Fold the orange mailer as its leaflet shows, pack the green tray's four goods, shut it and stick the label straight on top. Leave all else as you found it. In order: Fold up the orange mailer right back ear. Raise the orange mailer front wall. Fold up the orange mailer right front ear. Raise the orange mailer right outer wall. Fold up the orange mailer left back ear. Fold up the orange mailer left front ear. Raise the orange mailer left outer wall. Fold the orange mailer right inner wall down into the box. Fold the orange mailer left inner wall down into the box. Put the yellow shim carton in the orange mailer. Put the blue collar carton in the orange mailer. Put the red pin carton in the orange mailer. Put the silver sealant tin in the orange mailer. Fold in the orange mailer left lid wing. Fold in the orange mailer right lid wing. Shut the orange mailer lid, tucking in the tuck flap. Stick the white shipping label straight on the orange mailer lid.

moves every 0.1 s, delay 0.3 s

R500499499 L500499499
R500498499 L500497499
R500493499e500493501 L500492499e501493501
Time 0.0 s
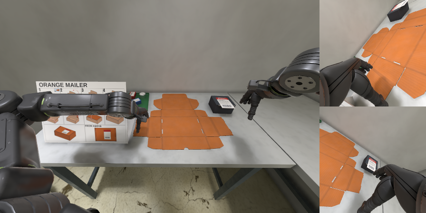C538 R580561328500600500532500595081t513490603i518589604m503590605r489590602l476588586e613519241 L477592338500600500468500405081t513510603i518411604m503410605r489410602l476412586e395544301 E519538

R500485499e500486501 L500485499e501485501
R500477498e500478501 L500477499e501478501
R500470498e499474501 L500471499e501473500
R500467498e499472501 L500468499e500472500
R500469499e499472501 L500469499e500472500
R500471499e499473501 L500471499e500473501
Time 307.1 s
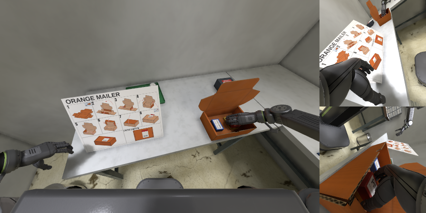C552 R609637332491587549402500481064t513501605i517577605m503577606r490578602l478577591e624558257 L399613274500600500433500426066t512500605i518421605m503422605r489421602l477420590e385549187 E500552

R494465453490513502500
R493476441488516503500
R492482435486518503500
R492485433485519503500e494487435
R492486433485519503500e488485435
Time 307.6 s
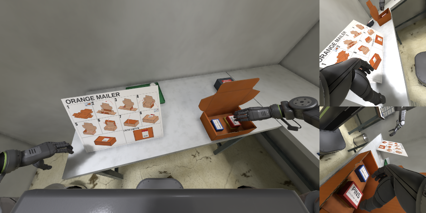C552 R608618324494589544401499489064t513501605i517577605m503577606r490578602l478577591e627551241 L399613274500600500433500426066t512500605i518421605m503422605r489421602l477420590e385549187 E500552

R492486433485519503500
R492487433485518503500
R492486433484518503500
R492486433484519503500
R492487433485519503500
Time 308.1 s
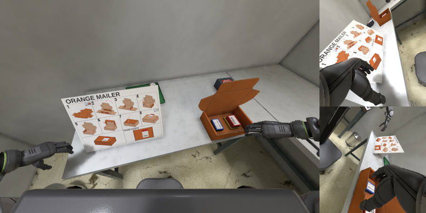C552 R606610296500596527401496516064t513501605i517578605m503577606r490578602l478577591e624544215 L399613274500600500433500426066t512500605i518421605m503422605r489421602l477420590e385549188 E500552

R493488437486518503500
R495491455489512503500
hold
hold
hold
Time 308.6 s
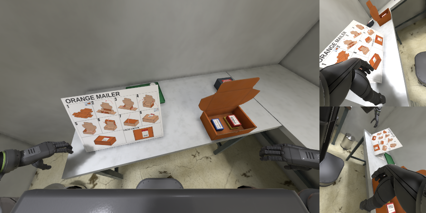C552 R603605268502600506410499543064t513501605i517578605m503577606r490578602l478577591e612533192 L399612274500600500433500426066t512500605i518421605m503422605r489421602l477420590e385549188 E500552

hold
R500500500500501500500
hold
hold
hold
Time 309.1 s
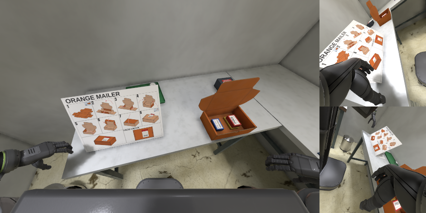C552 R602603261500600500412500548064t513501605i517578605m503577606r490578602l478577591e608530188 L399612274500600500433500426066t512500605i518421605m503422605r489421602l477420590e385549188 E500552

hold
hold
R500501501
hold
R500501501
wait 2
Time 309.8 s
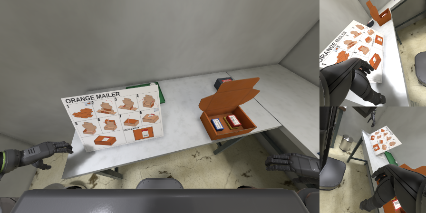C552 R602604261500600500412500548064t513501605i517578605m503577606r490578602l478577591e608530188 L399612274500600500433500426066t512500605i518421605m503422605r489421602l477420590e385549188 E500552

B500500502
B500500510
B500500521
B500501533
B500501544
B500501554
B500501561
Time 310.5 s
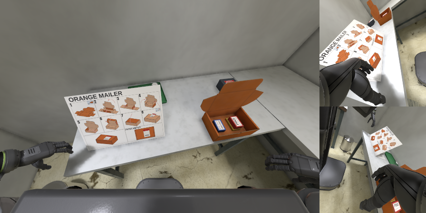C552 R602604261500600500412500548064t513501605i517578605m503577606r490578602l478577591e608530188 L399612274500600500433500426066t512500605i518421605m503422605r489421602l477420590e385549188 E500552

B500501568
B500501573
B500501577
B500502578
B500502578
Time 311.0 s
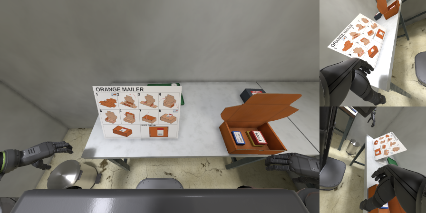C552 R602604261500600500412500548064t513501605i517578605m503577606r490578602l478577591e609530191 L399612274500600500433500426066t512500605i518421605m503422605r489421602l477420590e386549185 E500552

B500501575
B500501572
B500501567
B500501560
B500501551
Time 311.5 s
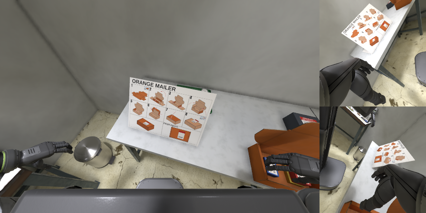C552 R602604261500600500412500548064t513501605i517578605m503577606r490578602l478577591e608530188 L399612274500600500433500426066t512500605i518421605m503422605r489421602l477420590e385549188 E500552

B501501541
B501500531
B500500520
R501500501 B500500509
hold
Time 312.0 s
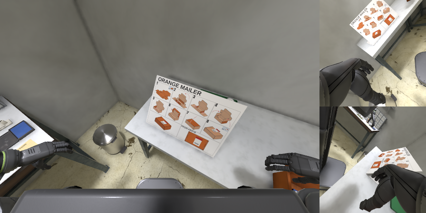C552 R602604262500600500412500548064t513501605i517578605m503577606r490578602l478577591e608530189 L399612274500600500433500426066t512500605i518421605m503422605r489421602l477420590e385549187 E500552

hold
hold
R501497517500508500500t500498500i500503500m500503500r500503500l499505498
R503495535500515500500t500496500i500504500m500504500r500504500l499506498
R507494552502519498500
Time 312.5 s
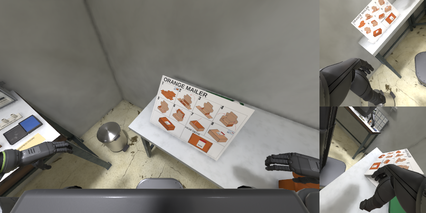C552 R602604262500600500412500548064t513501605i517578605m503577606r490578602l478577591e608530188 L399612274500600500433500426066t512500605i518421605m503422605r489421602l477420590e385549188 E500552

R511495560505518497500
R515497564508512494500
R518499565512505491500
R521501565514500489500
R522503565515497488500
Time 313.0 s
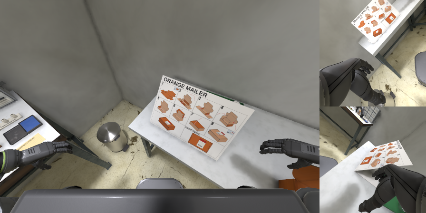C552 R605602278502600502424500565072t513497605i517581605m503581606r490582602l477582589e616531198 L399612274500600500433500426066t512500605i518421605m503422605r489421602l477420590e385549188 E500552

R523503565515497487500
R522504565515497487500
R521504566513500488500
R519506566511504490500
R517507567508509492500
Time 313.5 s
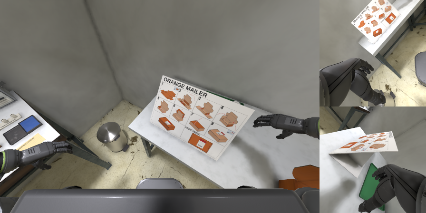C552 R614603306517596521423500564072t513497605i517581605m503581606r490582602l477582589e624538216 L399612274500600500433500426066t512500605i518421605m503422605r489421602l477420590e385549188 E500552

R515508568506513494500
R514509569504515495500
R514509569504516496500
R514509569504517496500
R513510567504517496500
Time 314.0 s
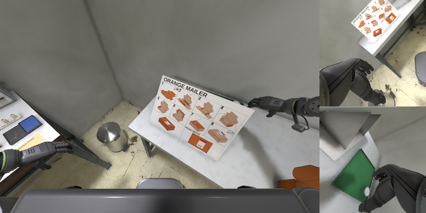C552 R622605334531590529430501571072t513497605i517581605m503581606r490582602l477582589e628547237 L399612274500600500433500426066t512500605i518421605m503422605r489421602l477420590e385549188 E500552

R512518563503515496500
R511530554503513497500
R507545537502509497500
R504554519e484523527
R501543506
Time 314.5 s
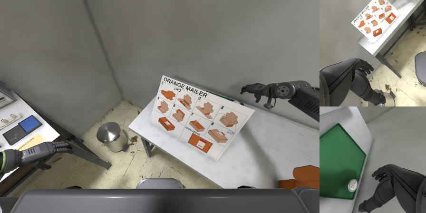C552 R628610359540588525446501584072t513497605i517581605m503581606r490582602l477582589e624558257 L399612274500600500433500426066t512500605i518421605m503422605r489421602l477420590e385549187 E500552

R501524500501501499500
hold
hold
hold
hold
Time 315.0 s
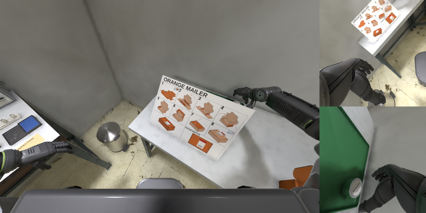C552 R630627368544587523453501588072t513497605i517581605m503581606r490582602l477582589e618566268 L399612274500600500433500426066t512500605i518421605m503422605r489421602l477420590e385549187 E500552

hold
hold
R499498499
hold
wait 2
R500508498
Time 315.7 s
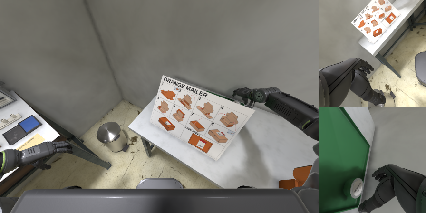C552 R630627369544587523453500588072t513497605i517581605m503581606r490582602l477582589e618566268 L399612274500600500433500426066t512500605i518421605m503422605r489421602l477420590e385549187 E500552

R500517498
R500524498
R500526498
R500526498
R500525498
R501517498
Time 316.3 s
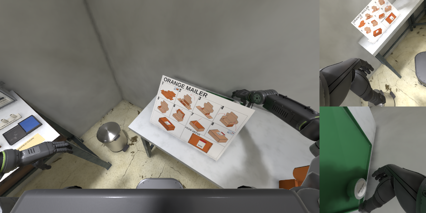C552 R630633368544587523453500588072t513497605i517581605m503581606r490582602l477582589e617569269 L399612274500600500433500426066t512500605i518421605m503422605r489421602l477420590e385549187 E500552

R500509498
hold
hold
hold
Rt500503500i500498500m500498500r500498500l500499500
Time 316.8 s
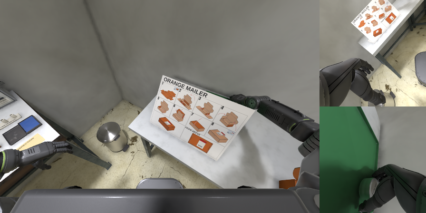C552 R630641368544587523453500588072t513497605i517581605m503581606r490582602l477582589e615572271 L399612274500600500433500426066t512500605i518421605m503422605r489421602l477420590e385549187 E500552

Rt500508500i500492500m500493500r500492500l500495502
Rt500512500i500489500m500489500r500488500l500493503
Rt500511500i500489500m500489500r500488500l500490503
Rt500503500i500498500m500496500r500495500l500493501
Rt500506500i500498500m500499499r500496500l500493500
Rt500512499i500494500m500498499r500497500l500495500
Rt501519497i500490499m500495499
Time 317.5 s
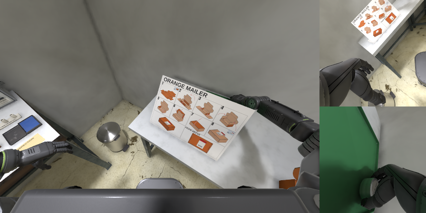C552 R630641368544587523453500588051t513507605i517571606m503571606r490571602l477575592e615572271 L399612274500600500433500426066t512500605i518421605m503422605r489421602l477420590e385549187 E500552

Rr500498500
Rt501517497i500488498m501492499r500497500l500498500
R500496499r500497500l500498500
R500480499
R500462500m500493499
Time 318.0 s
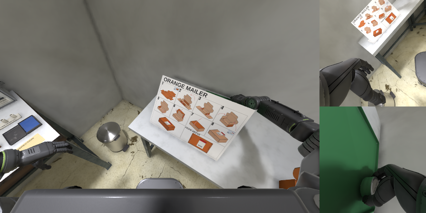C552 R630641368544587523453500588045t513513604i518570605m503570605r490566602l477567592e615572271 L399612274500600500433500426066t512500605i518421605m503422605r489421602l477420590e385549187 E500552

R500448499
R499442499t500518497i499489499r500498499
R499440497
R498441494500499500500
R496447481500496501500
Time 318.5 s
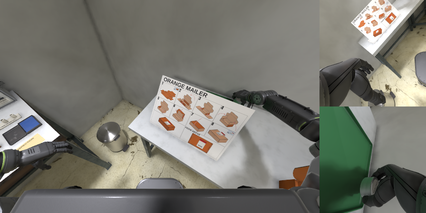C552 R630626368544587523453500588045t513512604i518569605m503569605r489564602l477565592e618566267 L399612274500600500433500426066t512500605i518421605m503422605r489421602l477420590e385549187 E500552

R493455465499492502500
R490468449498488503500
R487480438497485503500
R486488433497484503500
R485491431497483504500
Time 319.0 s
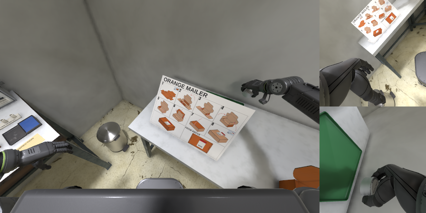C552 R628606359541587526447500585045t513512604i518569605m503569605r489563602l477565592e625556255 L399612274500600500433500426066t512500605i518421605m503422605r489421602l477420590e385549187 E500552

R485493431497483504500e502468442
R485493430496484505500e497471444
R484494431495487506500e494477447
R482495432493491508500
R480497434490495510500
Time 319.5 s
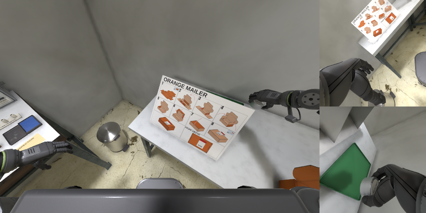C552 R621602331531590531428501570045t513512604i518569605m503569605r489563602l477565592e627543231 L399612274500600500433500426066t512500605i518421605m503422605r489421602l477420590e385549187 E500552

R478499435488499512500
R477500435486502513500
R476500435485504513500
R477501436485504513500
R477502436485502512500
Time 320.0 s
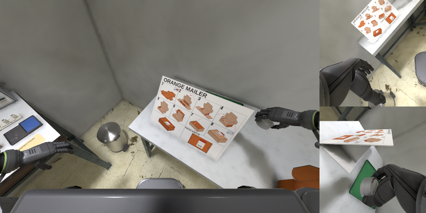C552 R613601303517596521424499565045t513512604i518569605m503569605r489563602l477565592e622536211 L399613274500600500433500426066t512500605i518421605m503422605r489421602l477420590e385549188 E500552

R480503436488496510500
R484505436491489507500
R488506440494483505500
R491507446496480503500
R494505464498485502500
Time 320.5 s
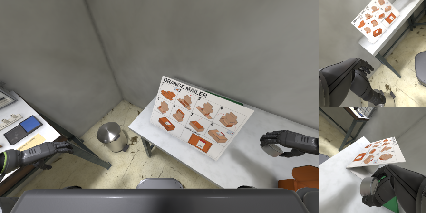C552 R604602276503600503423500563045t513512604i518569605m503569605r489563602l477565592e613531194 L399613274500600500433500426066t512500605i518421605m503422605r489421602l477420590e385549188 E500552

R497503481
hold
R501500499499499500500
hold
hold
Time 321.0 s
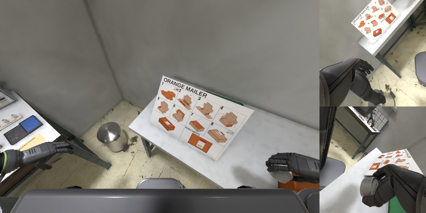C552 R601604261500600500412499548045t513512604i518569605m503569605r489563602l477565592e608531187 L399613274500600500433500426066t512500605i518421605m503422605r489421602l477420590e385549188 E500552

B499498499
B496494495
B491488490
R502501499 B485481485
B480474480
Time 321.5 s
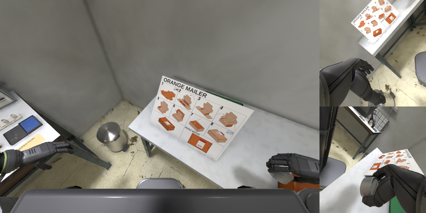C552 R602604261500600500412500548045t513512604i518569605m503569605r489563602l477565592e608531188 L399613274500600500433500426066t512500605i518421605m503422605r489421602l477420590e385549188 E500552

B476468474
B472463470
B468458466
B464454463
B461451460
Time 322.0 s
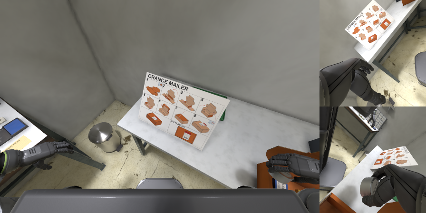C552 R602604261500600500412500548045t513512604i518569605m503569605r489563602l477565592e608531187 L399613274500600500433500426066t512500605i518421605m503422605r489421602l477420590e385549188 E500552

B459449458
B458447456
B457445455
B456445455
Rt499518497r501499500 B457446456
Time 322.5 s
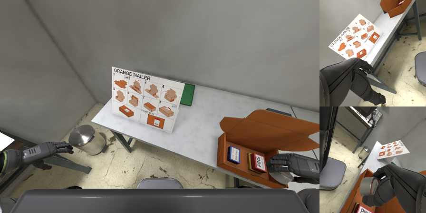C552 R601604261500600500412500548045t513512604i518569605m503569605r489563602l477565592e605531191 L399613274500600500433500426066t512500605i518421605m503422605r489421602l477420590e382549188 E500552

B458447456
B459448457
B461450460
B464454463
B468459466
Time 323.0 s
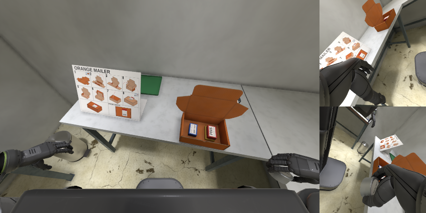C552 R601604261500600500412500548045t512512604i518569605m503569605r490564602l477565592e605531191 L399613274500600500433500426066t512500605i518421605m503422605r489421602l477420590e382549188 E500552

B472463470
B476468474
B480474479
B485480484
B490486489
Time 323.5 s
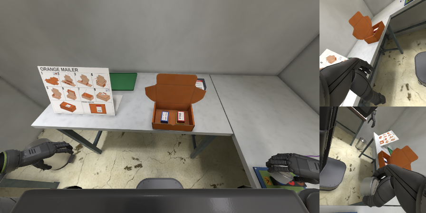C552 R601604261500600500412500548045t512512604i518569605m503569605r490564602l477565592e607531188 L398613274500600500433500426066t512500605i518421605m503422605r489421602l477420590e384549188 E500552

B495493494
hold
Rt501518497r500499500
hold
hold
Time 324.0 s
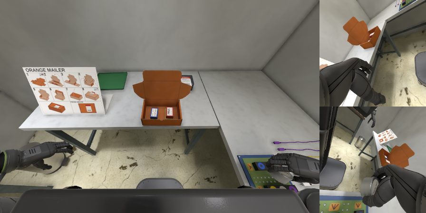C552 R601604261500600500412500548045t512512604i518569605m503569605r490564602l477565592e607531188 L398613274500600500433500426066t512500605i518421605m503422605r489421602l477420590e384549189 E500552

hold
R490501520500498500500 L513497516
R478502541500496500500 L524495534500501500500
R469503557500495500500 L532494548
R467504563500495500500 L536494553500502500500
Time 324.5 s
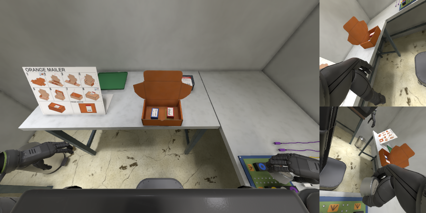C552 R601604261500600500412500548045t513512604i518569605m503569605r490564602l477565592e608531188 L399613274500600500433500426066t512500605i518421605m503422605r489421602l477420590e385549188 E500552

R466504563500495500500 L537494552e472503562
R465503562501495500500 L537493551e479506565
R465503561501495500500 L537492550501501500500
R464503561502495500500 L537492550
R461503559502494500500 L537492551501501500500
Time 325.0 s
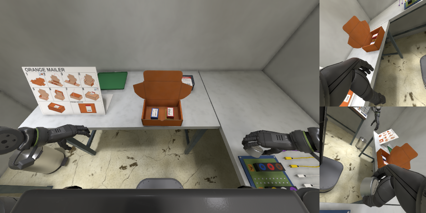C552 R588606286500600499409501541045t513512604i518569605m503569605r490564602l477565592e623537212 L414610295500600499432499427066t512500605i518421605m503422605r489421602l477420590e372549212 E500552

R458504556504494500500 L536492551501501500500
R452504549506494500500 L536492551501502500500
R446504541508494499500t502518497 L535493547
R440504534510494498500 L525494533
R437505529512493498500
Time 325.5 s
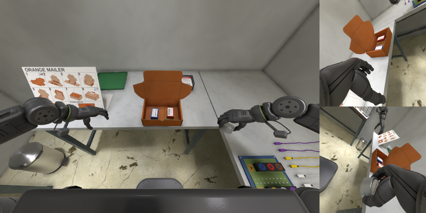C552 R573608308500600501406500534045t513512604i518569605m503569605r490564602l477565592e628547235 L428608314499600499431499428066t512500605i518421605m503422605r489421602l477420590e368550236 E500552

R435505526513493498500e482523554
R434505524513493499500
R434505525513493499500
R434505525512493498500
R435505526512493498500
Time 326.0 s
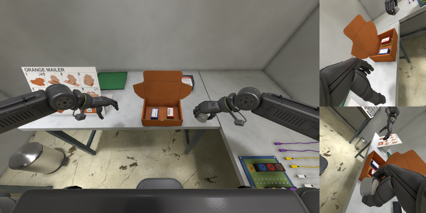C552 R548610323503599514403499525045t514511605i518569605m503569605r490564602l477565592e623558258 L435606325499600500430499429066t512500605i518421605m503422605r489421602l477420590e371550253 E500552

R435506525512493498500
R435506525513493498500
R435506524513493499500e452516543
R436506525513493499500
R437508524512493498500
